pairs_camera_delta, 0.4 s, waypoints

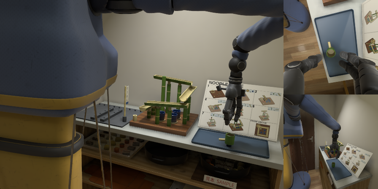R 431 118 1207, -4 97 24, 64 -16 75, 52, tips 0 -38 177, 15 37 178, -15 37 178. Base. Camera 1341, 3 -97 -24

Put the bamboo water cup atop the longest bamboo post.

position x=+3 y=+83 z=+15 rotation rx=-0.1 ry=+2.8 rz=+0.8 grip=+1 thumb thumb_x=+0 thumb_y=+0 thumb_z=+0 index index_x=+0 index_y=+0 index_z=+0 middle middle_x=+0 middle_y=+0 middle_z=+0 | base forward=+0 left=+0 turn_left=+0.0
